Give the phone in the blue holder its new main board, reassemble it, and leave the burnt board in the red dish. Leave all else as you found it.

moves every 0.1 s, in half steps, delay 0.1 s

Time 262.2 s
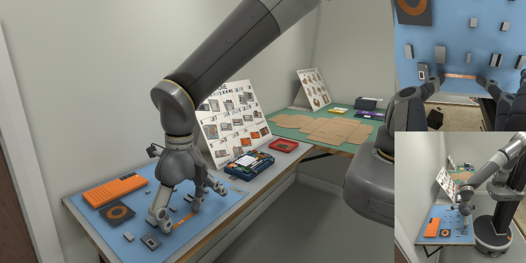C518 R488588361500600500566500575069t500454676i530625656m500546678r470624658e562461329

Rt500503500i500499501
Rt500505499i500494505m500492499r500497503
Ri500493506r500493506
Ri500492506r500491507
Ri500492506r500492506
Ri500492506r500494504
Ri500492505r500493505
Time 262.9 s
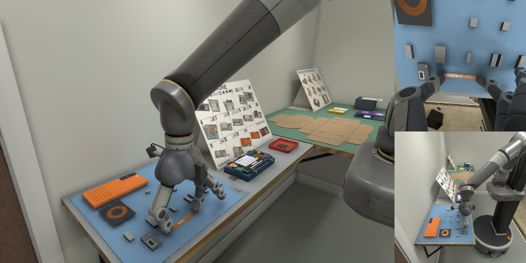C518 R488588361500600500566500575069t500454676i530615664m500546678r470614666e561461329

Ri500492505r500492505
Ri500492505
R501496502
R501488502i500494504r500496502
R505474504
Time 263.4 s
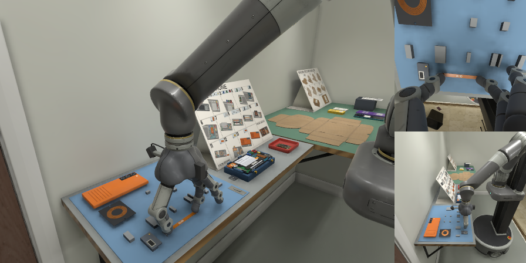C518 R488588361500600500566500575069t500454676i530604671m500546678r470605671e562461329

R509460511i500496502r500496502
R524454530
R541458550
R557472568
R566486579
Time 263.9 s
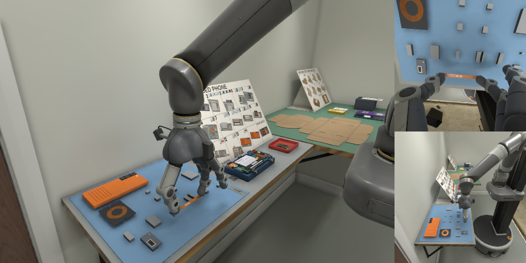C518 R493578367500600500566500575069t500454676i530599674m500546678r470601673e568454334

R567496583
R567500583
R568500582e517482534
R568500582
R567500583
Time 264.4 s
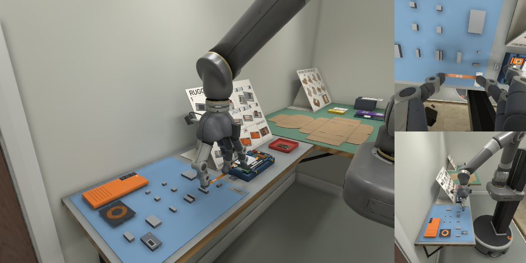C518 R512576390499600500566501575069t500454676i530599674m500546678r470601673e576446346

R567500583
R568500582
R567500581
R565500580502502499500
R560502573
